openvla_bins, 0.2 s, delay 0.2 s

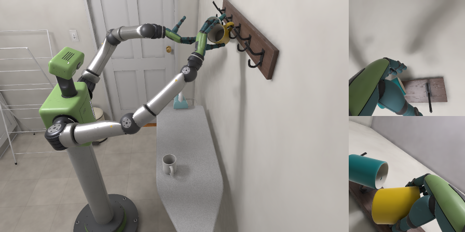R 190 -357 1023, 89 -42 19, -38 -90 -21, 83, tips 14 -4 125, 21 95 127, 4 93 126, -12 94 121, -27 95 107. L 82 -460 1236, 83 -56 0, -55 -81 -23, 96, tips 15 12 123, 21 -105 124, 4 -106 125, -13 -107 121, -28 -104 102. Camera 1983, -1 -79 -62

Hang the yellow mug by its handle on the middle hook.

128 128 128 128 128 128 255 128 129 128 128 129 128 128 128 128 128 127 128 127 129 127 128 128 128 128 128 128 255 128 128 128 128 128 128 128 128 128 128 128 128 128 128 128
